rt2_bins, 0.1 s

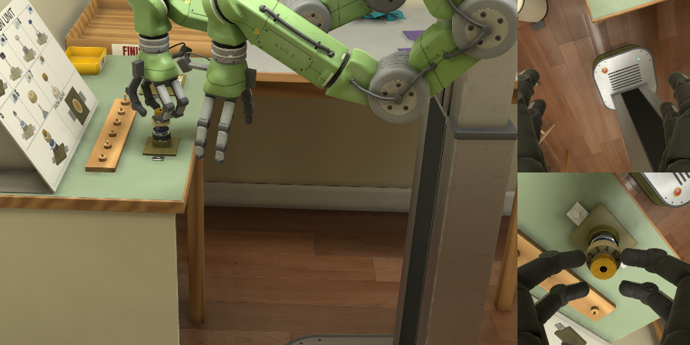R 485 -112 72, 0 0 -100, -70 71 0, 31, tips 18 -23 130, 18 23 131, -18 23 131, -18 -23 131. L 344 118 147, 4 -8 -100, -34 -94 6, 126, tips 18 74 147, 18 -74 147, -18 -74 147, -18 74 147. Base. Camera 329 1454 795, -3 -88 -48, -100 2 2

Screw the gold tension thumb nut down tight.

0 128 129 128 128 128 171 193 128 128 128 128 128 128 128 128 128 128 128 128 128 128 128 128 128 128 0 128 128 128 128 128 128 128 128 128 128 128 128 128 128 128
